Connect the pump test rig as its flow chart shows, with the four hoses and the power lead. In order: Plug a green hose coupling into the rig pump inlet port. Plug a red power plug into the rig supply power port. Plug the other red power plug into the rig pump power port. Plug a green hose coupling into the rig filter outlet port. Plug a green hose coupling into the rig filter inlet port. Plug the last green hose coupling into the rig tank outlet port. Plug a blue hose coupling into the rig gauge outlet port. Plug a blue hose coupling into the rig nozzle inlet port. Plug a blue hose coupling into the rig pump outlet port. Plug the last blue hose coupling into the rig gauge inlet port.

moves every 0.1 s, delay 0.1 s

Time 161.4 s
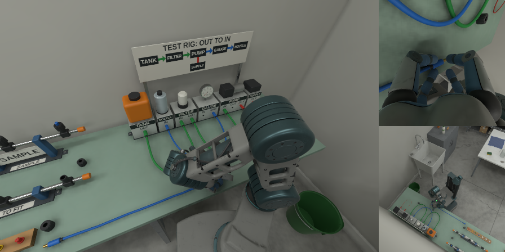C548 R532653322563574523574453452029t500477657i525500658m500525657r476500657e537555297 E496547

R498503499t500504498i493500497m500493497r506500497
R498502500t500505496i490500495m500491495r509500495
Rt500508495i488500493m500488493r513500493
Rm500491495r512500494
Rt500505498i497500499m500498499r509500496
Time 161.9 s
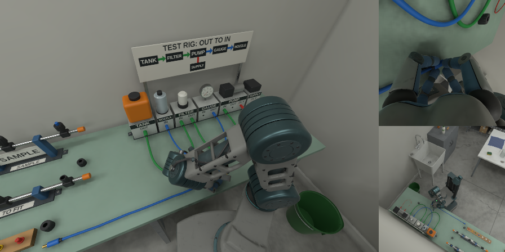C548 R531654322563574523574453452013t500480656i511500652m500512651r480500656e536555297 E496547

Rt500502500i505500503m500505503r505500499
Rt500501500i506500503m500506503r503500499
Rt500502499m500504502r504500498
Rt500504498i501500500m500501500r506500497
Ri497500499m500498499r508500497
Rt500505498i495500498m500496498r509500496
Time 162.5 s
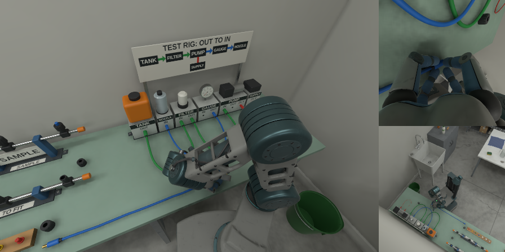C548 R531654322563574523574453452018t500479656i516500654m500516654r479500656e536555297 E496547

R500499500t500508496i493500496m500493496r513500494
R500494500t500511495i490500494m500490494r517500491
R501487502t500509496i495500497m500494497r514500493
R504477506499496501500t500504499i502500502m500502502r508500497
R507467513498491503500t500503499i505500503m500505503r506500498
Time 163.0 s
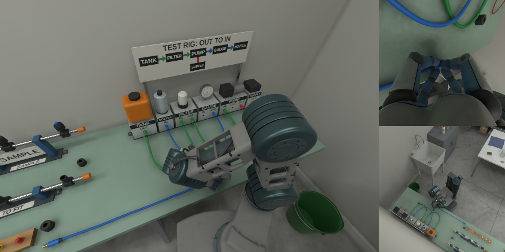C548 R532649323561575524575453454013t500480656i511500652m500512652r480500656e540553297 E496547

R513462522496483506500i503500502m500503502r507500497
R517461530495477508500t500506497i499500499m500499499r510500495e561495508
R521466536494474509500t500507497i496500498m500496498r512500495e564501497
R523473540494473509500t500509496i494500497m500494497r514500493e562504481
R526481545495472509500t500510495i493500496m500493496r516500492e557506467
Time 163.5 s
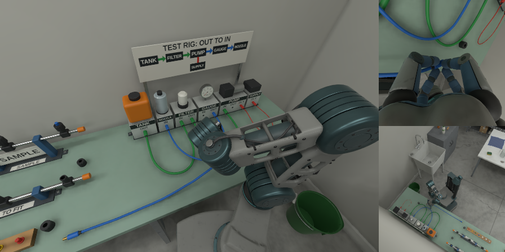C548 R541630342533588535594466498012t500480656i511500652m500512652r480500656e571551296 E496547

R527489548495472509500t500511495i493500496m500492496r517500491e542506452
R527495551497472508500t500512495i492500496m500492496r518500491e516502447
R528497553499473507500i493500496
R529498553504472504500
R529500553509472501500
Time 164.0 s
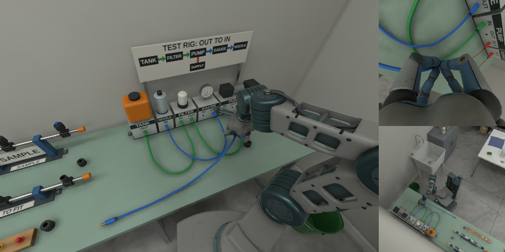C548 R555628369505591542586475545010t500481656i510500652m500510652r480500656e577552277 E496547

R528502551512472500500
R527505550513473499500
R527510550513473498500
R526516549512474498500
R521520544511478498500
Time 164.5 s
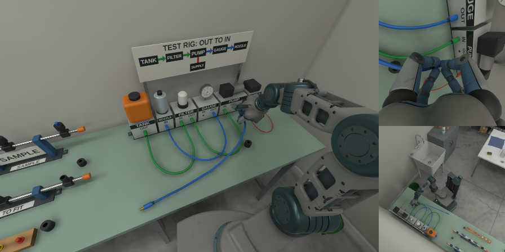C548 R567632393485582556558462572010t500481656i510500652m500510652r480500656e576551291 E496547

R513522537509484499500
R503521530505491500500
R498519525
R496514517
R497509510
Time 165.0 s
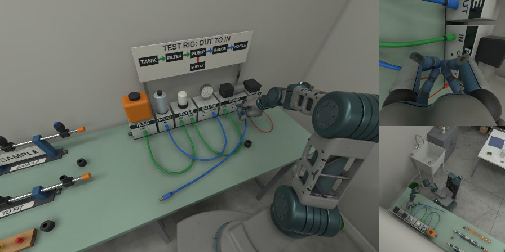C548 R569642408477577559546456577010t500481656i510500652m500510652r480500656e580557308 E496547

R498504504t500509496i496500498m500496498r516500493
Rt500505498i502500501m500501501r510500496
Rt500504499i503500502m500503502r508500497
hold
hold
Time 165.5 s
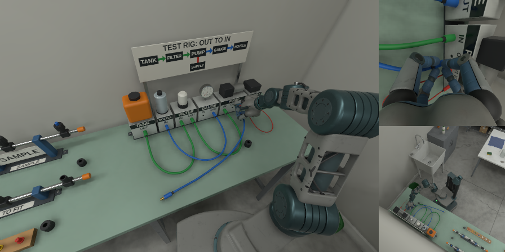C548 R568643410477577559547455576014t500480657i512500653m500513653r479500657e579557309 E496547

hold
R498502503
R497504507501499500500
R495505510501498500500
R495505511
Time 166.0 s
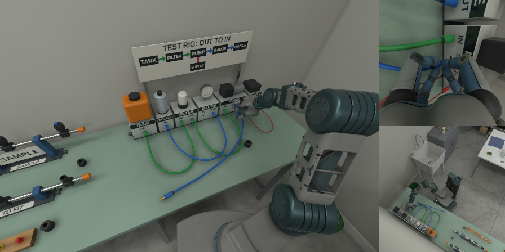C548 R567644412476577560546455577014t500480657i513500654m500513654r479500657e579558312 E496547

R496503510
R497502508
R498500505
R498500504
hold
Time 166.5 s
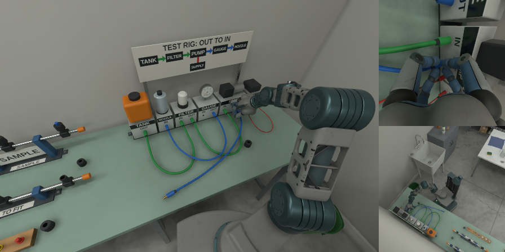C548 R565645416476577560545455577014t500480657i513500654m500513654r479500657e578559316 E496547

hold
Rt500505498i499500500m500499500r508500497
Rt500504499i496500499m500496499r506500498
Rt500505498i494500497m500494497r507500497
Rt500506497i492500496m500491496r508500496
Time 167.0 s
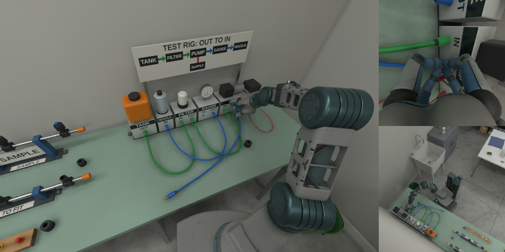C548 R565645416476577560545455577006t500487655i511500653m500512653r489500653e578559316 E496547

Rt500507497i490500495m500490495r510500495
Rt500496503i507500504m500506504r494500504
Rt500498503i504500504m500503504r496500504
Rt500500503i502500504r498500504
Rt500503501m500498502r501500502
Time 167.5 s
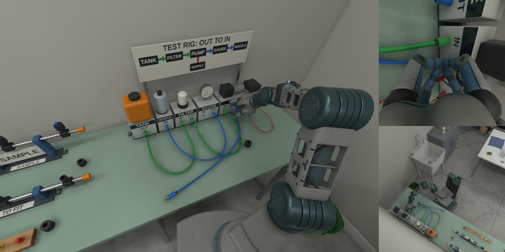C548 R565645416476577560545455577009t500486657i514500657m500515657r486500657e578559316 E496547

Rt500501500i499500500m500499500r501500500
Rt500507496i490500495m500489495r510500495
Rt500512493i482500490m500482490r518500490
Rt500511494
Rt500504498i494500497m500494497r506500497
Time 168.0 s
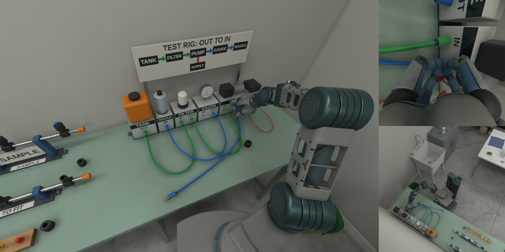C548 R565645416476577560545455577001t500490656i510500656m500510656r490500656e578559316 E496547

Rt500497501i503500501m500503501r497500501
Rt500499500i499500499m500499499r501500499
Rt500501500
Rt500502499m500496498
Ri497500499m500497499r503500499
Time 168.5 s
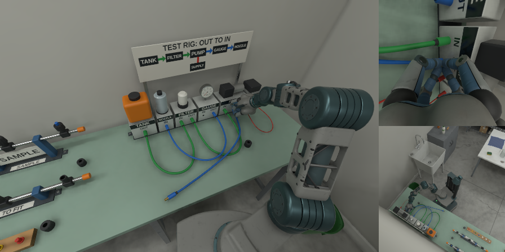C548 R565645416476577560545455577005t500488657i512500656m500512656r488500656e578559316 E496547

Rr504500499
Rm500497499
hold
hold
R499497500497503505500t500501500r502500499
R498495499495505510500t500497501i502500500m500502500r498500500
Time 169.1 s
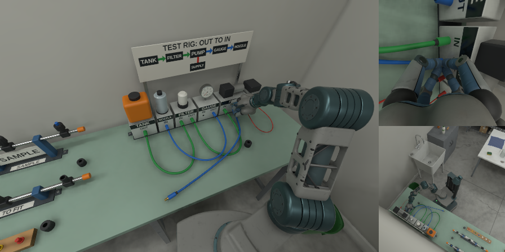C548 R565645416476577559546455577005t500488656i512500657m500512657r489500657e579560316 E496547

R499496499496504508500t500486501i514500501m500514501r485500501
Rt500484501i517500501m500517501r483500501
Rr486500500
Ri507500500m500507500
hold
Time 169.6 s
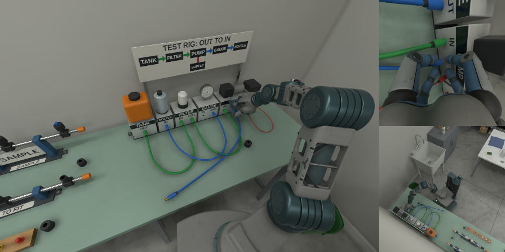C548 R564644416472577557553463576036t500472658i528500658m500528658r472500658e580560316 E496547

hold
hold
R500501500
R500503501500501502500
R500507501499501503500
R500510501499501503500
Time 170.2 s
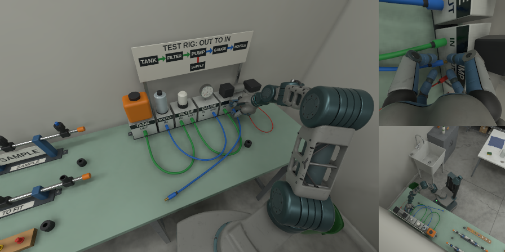C548 R565645416470577557555465576038t500471658i529500658m500529658r471500657e580560317 E496547

R499512501499501502500
R499510501499501501500
R500507500
hold
R500501500
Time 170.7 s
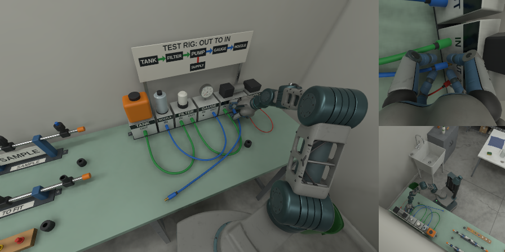C548 R564650416470577556556467576038t500471658i529500657m500529658r471500657e581562320 E496547

Rt500499499
hold
Rt500501500m500499500
R500498499503502497500t500504499i495500498m500494498r505500498
R500496498506503494500t500507498i490500496m500489496r510500496
R500496497t500509496i486500494m500486494r514500494
Rt500508497i488500495m500489495r512500495
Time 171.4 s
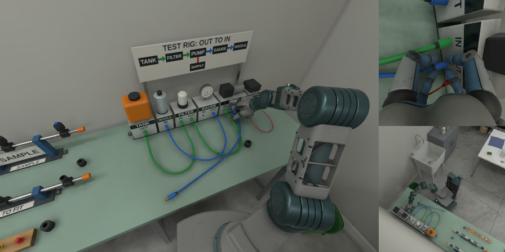C548 R564649416475575561556460572026t500477656i522500655m500522655r477500655e579560317 E496547

Rm500493497
hold
Rt500506498i498500500r509500497
Rm500499500
Rm500499500
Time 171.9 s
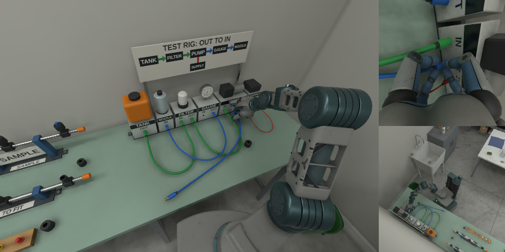C548 R565649416475575561556460572015t500478655i513500651m500513651r479500655e579560317 E496547

hold
hold
hold
R500499501501499499500
R500498501502498498500
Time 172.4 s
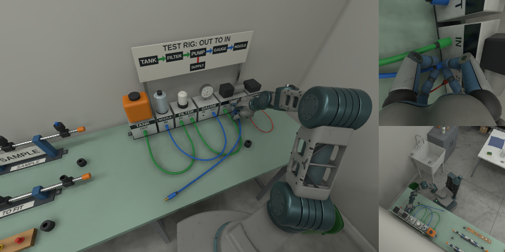C548 R565648416475575561556460572015t500478655i513500652m500513652r479500655e579560317 E496547

R501497501503496496500
R501496501504495496500
R501496501503496496500
R501497501503497497500
hold
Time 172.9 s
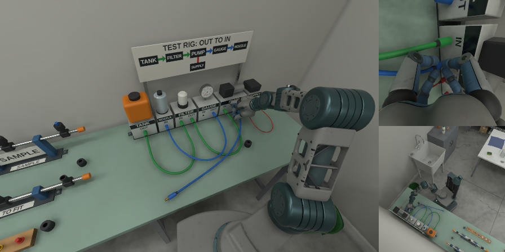C548 R565647416476574563548453574015t500478655i513500652m500513652r479500655e579559315 E496547

hold
hold
Rt500516492i486500491m500485491r524500486
Rt500528482i469500475m500469475r540500469
R499500503t500535474i463500464m500463464r547500455
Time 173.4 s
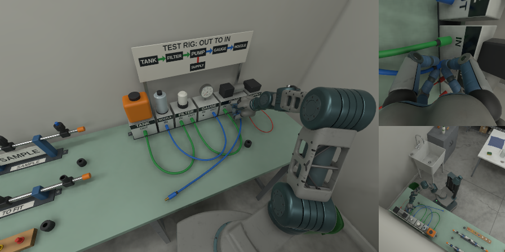C548 R565647416476573564547452574010t500480655i509500650m500509650r481500654e579559315 E496547

R498500504
R496499507i466500466
R495499509t500533476r546500457
R494499511
R494500511
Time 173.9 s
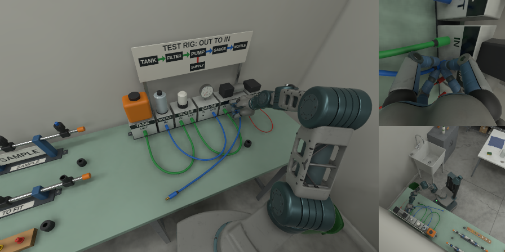C547 R565647418476574563548452574008t500481654i508500649m500508649r482500654e578560317 E496547

R492499513
R491499515
R490499516
R490499517502499501500
hold
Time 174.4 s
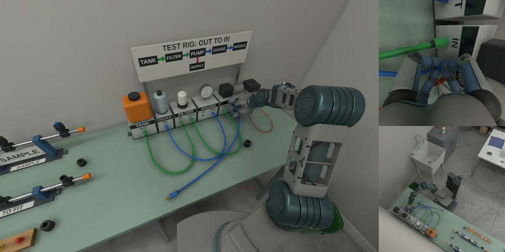C547 R563647420476575562548453574008t500481654i508500649m500508649r482500654e577561320 E496547

R491499514
hold
hold
R493499510t500530480i470500473m500470473r542500464
R496499506t500525484i475500480m500475480r537500472
R498500503t500521488i481500486m500481486r531500479
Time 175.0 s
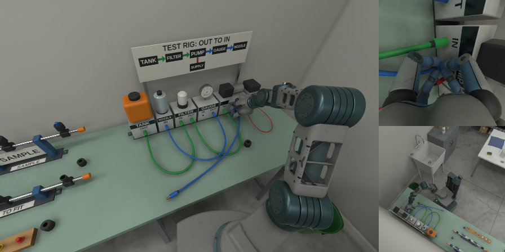C547 R564647420476574563548453574009t500480654i508500649m500508649r482500654e578561319 E496547

R500500501t500516492i488500492m500488492r524500486
Rt500511496i495500497m500495497r516500492
R499500501t500505498i502500501m500502501r508500496
R500501501t500502500i508500504m500508504r502500499
R501501500t500501500i508500504m500508504r501500500
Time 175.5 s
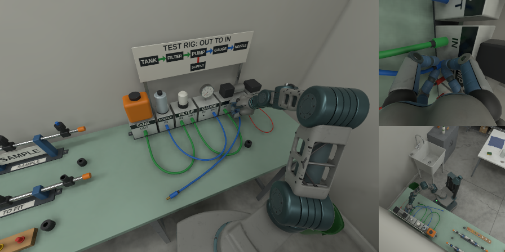C548 R565647419475573564547452574016t500478656i514500652m500514653r479500655e579560318 E496547

R502501498t500501500i508500503m500508503r501500500
R502501496t500501500i504500502m500504502r501500500
R503499493i498500499m500498499r500500499
R504494491t500500499r500500499
R504486488t500499500
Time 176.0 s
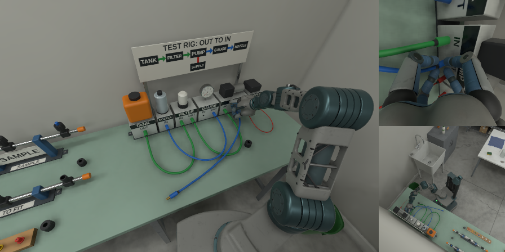C548 R566646416475573564548452574019t500478656i517500654m500517654r479500655e579559315 E496547

R503480483500499499500t500499500
R496475475499495497500t500498501i505500502m500505502r498500502
R487474468498491494500t500497501i507500503m500508503r496500502
R476477461497486491500t500497501i508500503m500509503r496500502
R468482456496482489500t500497501i507500502m500507502r496500501
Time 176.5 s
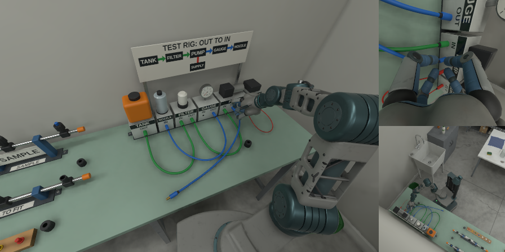C548 R561634402474576559534450580028t500475657i522500656m500522656r476500656e577553299 E496547

R463488454495479487500i505500502r497500501
R462493454494477486500t500498500i504500501m500503501
R460497453494476486500m500502501r498500501
R459499452495476486500t500498500m500502500
R459499450495477486500i501500500m500502500
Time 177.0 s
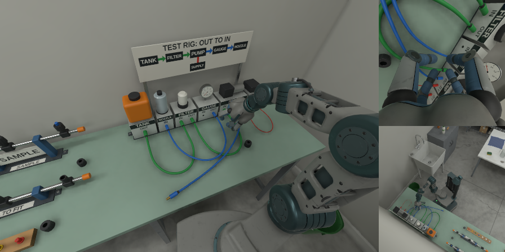C548 R541630376474587542487454588036t500472657i528500657m500527657r473500658e574551283 E496547

R459499450494477487500i501500500r499500500
R459500450494475492500
R459501451493473498500
R460501450492472501500
R460501451492471503500t500499500i501500500m500501500r499500500
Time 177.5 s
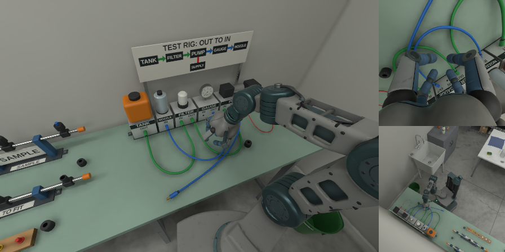C548 R520630350470593520444465575038t500471657i528500657m500528657r472500658e576552278 E496547

R462502454492471504500
R465505456492472504500i501500500m500501500r498500500
R465511457492473504500i501500500
R465517458493474504500
R467523461493476504500
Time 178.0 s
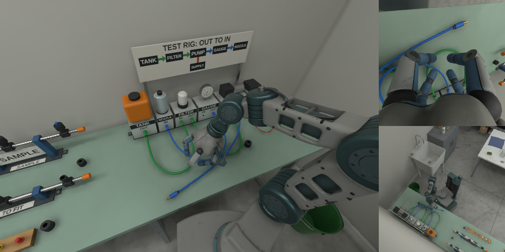C548 R499636323461591489414469541040t500470657i530500657m500530657r470500658e572551285 E496547

R472526466494478503500t500499500i501500500m500501500
R480521476495484502500
R488513486497490502500
R495506494
hold
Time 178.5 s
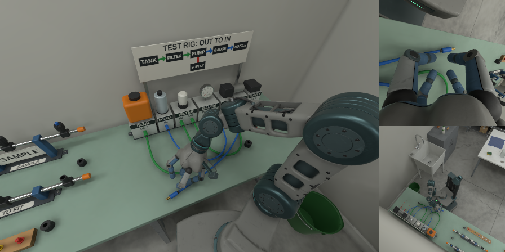C548 R491643314462589475408468524042t500469657i531500657m500530657r470500658e564551294 E496547

hold
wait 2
R498502496498500503500
R496505492495500506500
R494508487493501510500
R492509485491502513500
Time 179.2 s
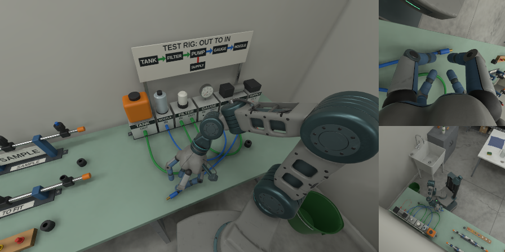C548 R490645312457585471411463526042t500469657i531500657m500530657r470500658e563551296 E496547

R492510485492501512500e496505512
R493511489494501509500e495506512
R494512491e494506509
R494513495e493506505
R496511497e494505504
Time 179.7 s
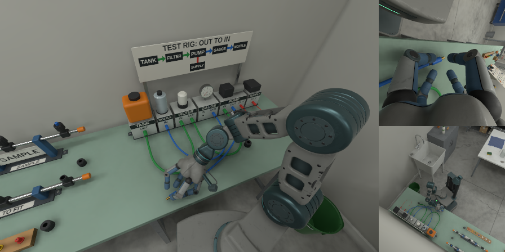C548 R486650305444575464417453532042t500469657i531500657m500530657r470500658e560553301 E496547

R498507498t500504500i495500500m500496500r506500500
R500505499
R501504501t500510500i490500500m500490500r510500500
R502503502t500511500i489500500m500489500
R502503502t500506500i495500500m500490500
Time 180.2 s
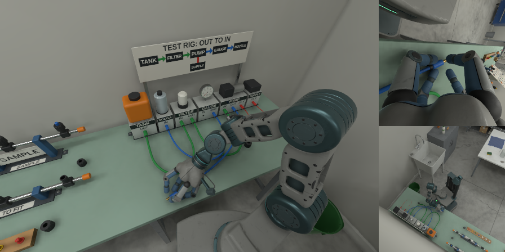C548 R485654305444575464418453532027t500477657i523500657m500524657r478500657e559554303 E496547

Rt500497500i495500500m500495500r499500500
R501502500500500500500t500503499i497500499m500498499r504500499
Rt500508497i492500496m500494496r510500496
Rt500511495i488500493m500489493r515500493
Rt500511495i488500494m500489494r516500492
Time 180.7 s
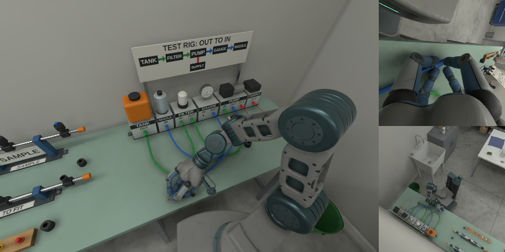C548 R485654305444574464418453532015t500480658i514500655m500514655r480500658e559555303 E496547

Ri493500496m500493496
hold
hold
R501495501t500513494i490500495m500491495r520500490
R500487502500501500500t500514493i489500494m500490494r521500489
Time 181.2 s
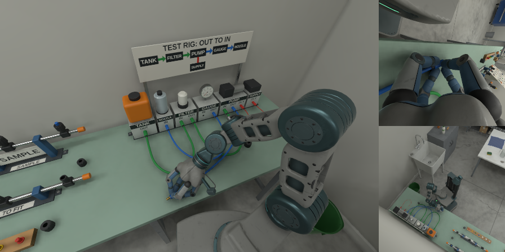C548 R486653305444574464418453532011t500480657i510500653m500510653r480500657e559554302 E496547

R498475508499504503500t500512495i492500496m500492496r518500491
R497464514498507506500t500508497i499500499m500499499r512500494
R496456524498512511500t500507497r511500495
R494452532497516514500i499500499m500499500
R492451537496519516500t500509496i496500498m500496498r513500494
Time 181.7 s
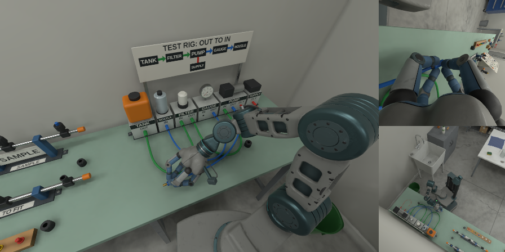C548 R483634315429564473432444546012t500480657i511500654m500511653r480500657e567552295 E496547

R492451538496520517500t500511495i494500497m500494497r515500492
R495450538497520518500t500512494i492500495m500492495r518500491
R499450538497520518500t500513494i491500495m500491495r520500490
R505452539496521518500t500514493i489500494m500489494r521500489
R512453539497521518500
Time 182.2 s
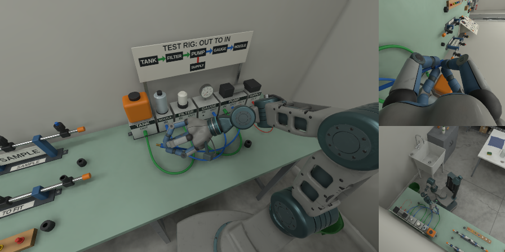C548 R481607336407538500473432568010t500480657i510500653m500510653r481500657e573551289 E496547

R522456538498520514500
R529458536499519508500
R535462534500518504500
R540465533500517502500
R546469531500516500500
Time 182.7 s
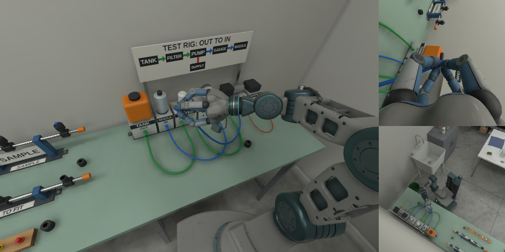C548 R498585356409525532507432573010t500481657i509500653m500510653r481500657e577551277 E496547

R549472529500515500500
R551474527500515500500
R551476527500515500500e506500493
R551476528500514500500
R551475527500514500500t500512495i493500496m500493496r518500491
